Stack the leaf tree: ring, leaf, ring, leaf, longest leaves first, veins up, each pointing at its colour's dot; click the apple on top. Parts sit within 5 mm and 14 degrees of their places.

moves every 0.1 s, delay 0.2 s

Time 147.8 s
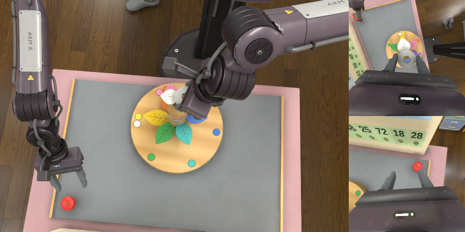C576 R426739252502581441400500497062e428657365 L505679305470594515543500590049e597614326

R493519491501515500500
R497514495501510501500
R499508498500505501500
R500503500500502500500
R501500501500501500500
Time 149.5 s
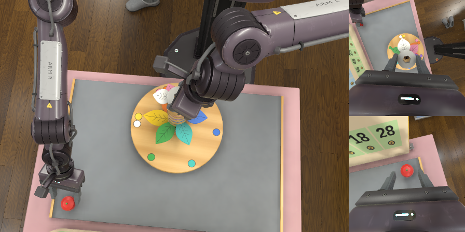C576 R422749247487582444402500522062e435664356 L504679305469594515544500590049e596614326

R500516493 L502506501
R499518492 L502508501
R500516493 L502510501
R500511496500500500460 L502511502
R501505500500500500460 L501512502
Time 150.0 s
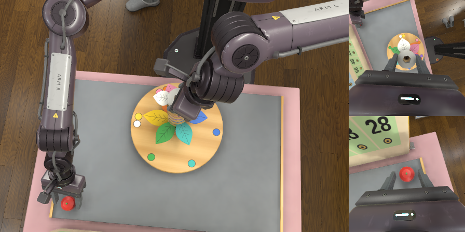C576 R421757242487582444402500522062e443670350 L504683305469594515544500590049e596616325

R501501502499500500460 L501513502
R501499502499500500460 L501511502
R501499503500500500460 L501508501500500500512
R502499503500500500490 L502505501
R502499502500500501490 L502502501
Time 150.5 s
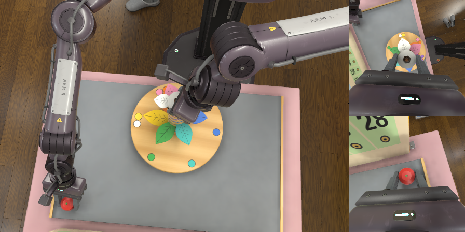C576 R421759242488582444402500522043e445672349 L504689305469594515544500590049e597619323

R502499502500500500490
hold
hold
hold
hold
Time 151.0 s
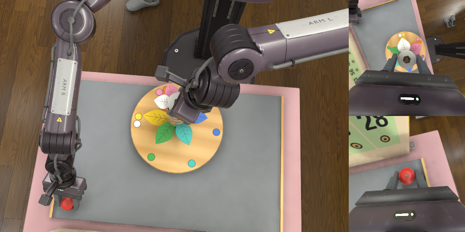C576 R421759242488582444402500522043e445672349 L504690305469594515544500590061e597620323

hold
R502494502 L505498500
R503486503 L511495497
R506469505500498501500e488480506 L524490489e513493503
R511454509500496501500e481471511 L536486482e521491505
R518445514500493500500e478469518 L545485477e524492505
R524443518500491499500e479471521 L549488473e522494505
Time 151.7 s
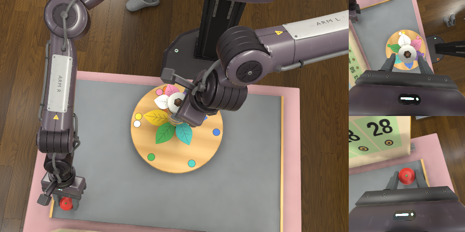C576 R423751243488582444402500520043e438663354 L510687301469594515544500590061e604617324

R528444521500490500500 L549491469e517495505
R531447523501489500500 L548494466e512495505
R533448524501489500500 L547494466
R535449525500489500500 L546496468
R537450526500488500500 L539505473
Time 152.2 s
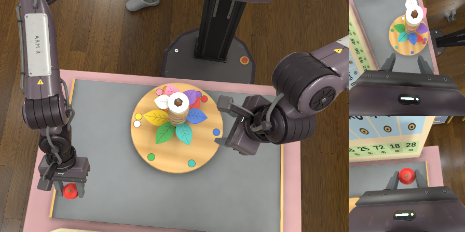C576 R437721253499582442400500502043e426649368 L536682284469594515544500590061e615614328

R538451527501488500500 L530514479
R539454528501489500500 L516519489
R541457529500489499500e499484509 L504518497
R544460532500488499500e500486507 L500512501
R546464534501488500500e501488504 L500505503
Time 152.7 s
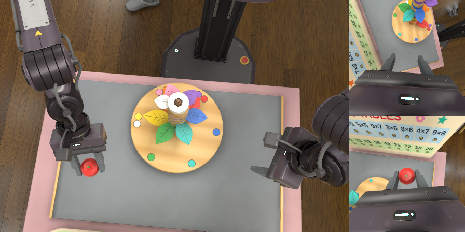C576 R459693269512582443402500479043e423641377 L551688272469594515544500590061e617617326

R549469536501488500500 L500501503
R552474536500488500500
R553480537500488500500 L501500501
R552486537501489499500
R548492534501490499500
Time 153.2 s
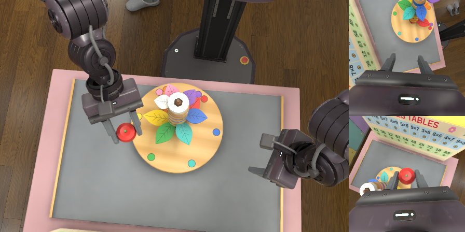C576 R485677288523582447409499458043e423636380 L551690273469594515544500590061e618617326

R542496530500491500500e505492494
R533499524500493500500
R523500517501495500500
R513500509501497499500
R506500504500498499500
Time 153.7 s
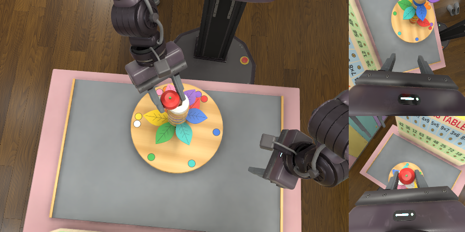C576 R504676302530582451415499447043e425633378 L551690273469594515544500590061e618618326

R502500503
hold
hold
hold
hold
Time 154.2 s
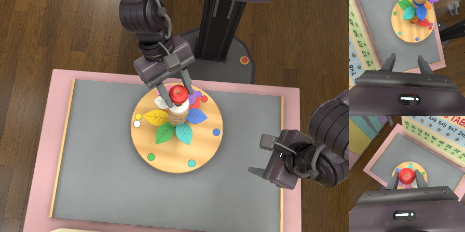C576 R506676303532582452417500445043e424633378 L551690272469594515544500590061e618618326

hold
hold
R501500500
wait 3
R501501501
R501502501
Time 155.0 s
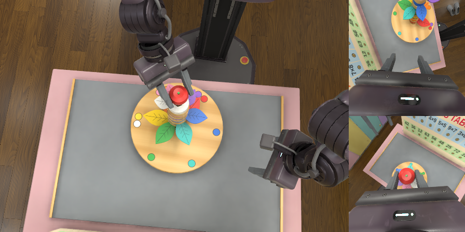C576 R506676303532582452417500445043e424633378 L551690272469594515544500590061e618618326

R501504501
R501506501
R501506501
R500505501
R500505501
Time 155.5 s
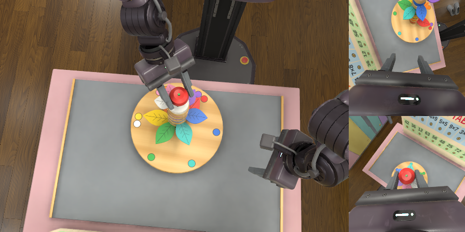C576 R506679302532582452417500445043e424634378 L551690272469594515544500590061e618618326

R501505501
R501504501
R501504501
R501504501
R501506501
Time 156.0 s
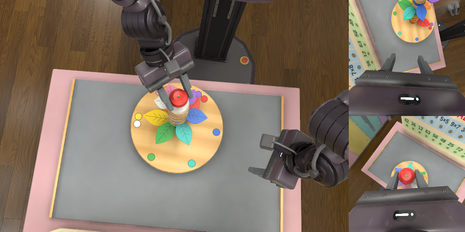C576 R506681302532582452417500445043e424636378 L551690272469594515544500590061e618618326

R501507501
R501508501501500501500
hold
hold
R501503501
R501500501
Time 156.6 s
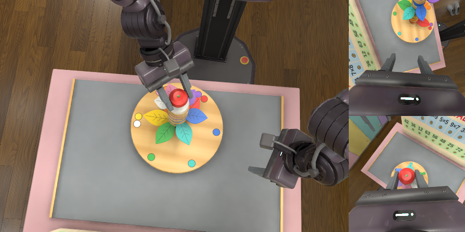C576 R506682303532581451417500445043e424636378 L551690273469594515544500590061e617618326

R501498501
R501497501
R501496501
hold
hold
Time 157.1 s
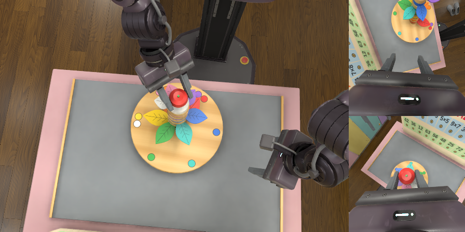C576 R506682303532582452417500445043e424636377 L551690272469594515544500590061e618618326

R501497501500500500521
R501498501
hold
hold
R500498502
R499494503
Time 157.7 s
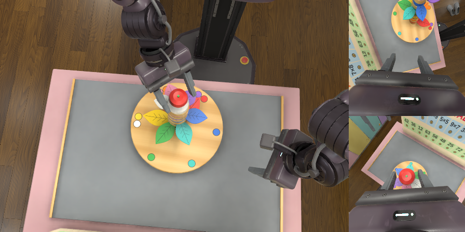C576 R506681302532582452417500445064e424635377 L551690273469594515544500590061e618617326

R497482507
R494472513e499490510
R489469524
R484472536
R480482544
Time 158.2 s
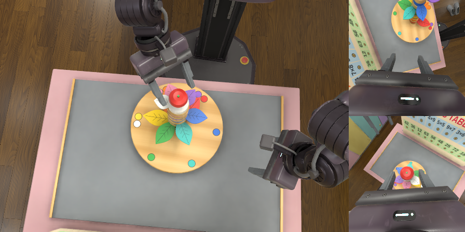C576 R503671308532582452417500445064e423633383 L551690272469594515544500590061e618617326

R478491546
R480497543
R483499537
R488500528
R493500520
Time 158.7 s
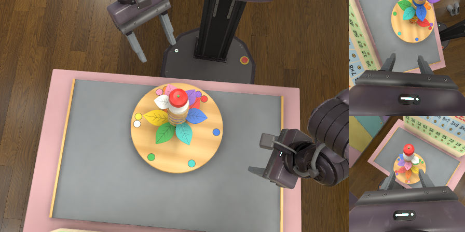C576 R491665330532582452417500445064e417641403 L551690273469594515544500590061e617618326

R497500512
R499499506
R500500503
hold
hold
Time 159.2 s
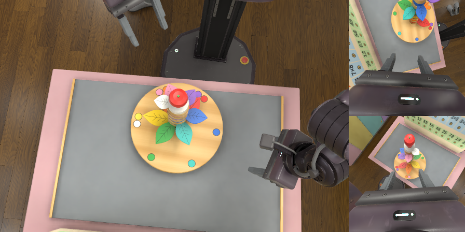C576 R489665336532582452417500445064e416645408 L551690272469594515544500590061e617618326

hold
hold
hold
R502499502
hold
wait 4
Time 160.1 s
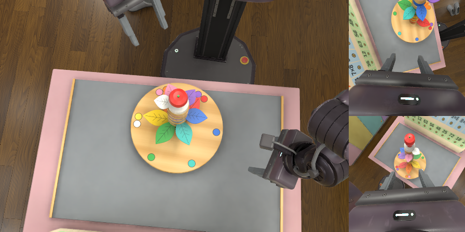C576 R489665336532582453417500445064e416645408 L551690272469594515544500590061e617618326

hold
hold
hold
hold
hold
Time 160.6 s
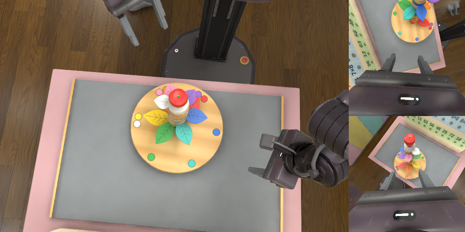C576 R489665336532582453417500445064e416645408 L551690272469594515544500590061e617618326

done
